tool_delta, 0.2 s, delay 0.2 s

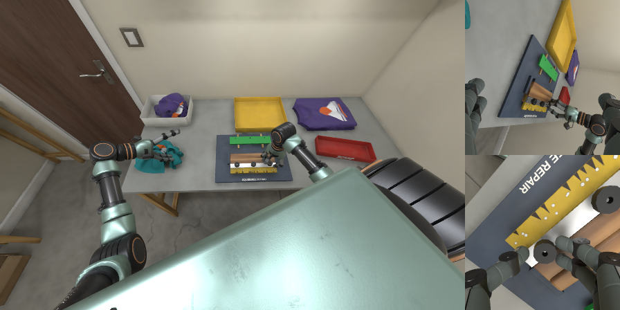R 196 693 388, 0 100 0, -79 0 61, 30, tips 0 -24 146, 12 23 146, -12 23 146. L -256 545 389, 70 50 51, 41 -86 30, 126, tips 0 75 145, 12 -74 147, -12 -74 147. Base. Camera 1554, 0 85 53, 100 0 0

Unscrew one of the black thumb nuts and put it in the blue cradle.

R502501500500500607499t500500500i500500500m500500500 L500500500500500500500 B500500500
